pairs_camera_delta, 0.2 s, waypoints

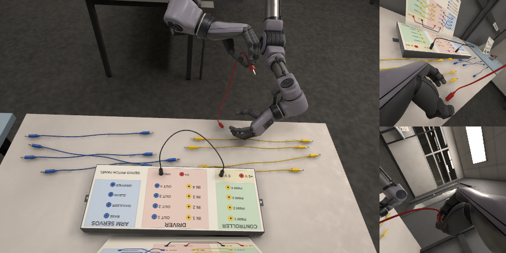R 164 -180 710, 50 83 24, 86 -42 -30, 4, tips 15 35 124, 21 56 126, 5 53 125, -11 49 121, -29 50 109. L 176 -19 991, -80 -9 60, 35 -87 35, 54, tips 15 -11 124, 23 -79 126, 5 -82 125, -14 -82 122, -35 -78 110. Base. Camera 839, 4 -61 -79

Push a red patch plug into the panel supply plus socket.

R: position x=+0 y=+0 z=-1 grip=-4 thumb thumb_x=+4 thumb_y=+17 thumb_z=-6 index index_x=-1 index_y=-14 index_z=-5 middle middle_x=+0 middle_y=-1 middle_z=+0 ring ring_x=+0 ring_y=+0 ring_z=+0 little little_x=+0 little_y=+0 little_z=+0 | L: position x=-1 y=+4 z=+2 rotation rx=-6.7 ry=+5.8 rz=+0.2 grip=-17 thumb thumb_x=+0 thumb_y=-10 thumb_z=+0 index index_x=+0 index_y=+5 index_z=+0 middle middle_x=+0 middle_y=+11 middle_z=+0 ring ring_x=+1 ring_y=+10 ring_z=+0 little little_x=+1 little_y=+4 little_z=-1 | base forward=+0 left=+0 turn_left=+0.0
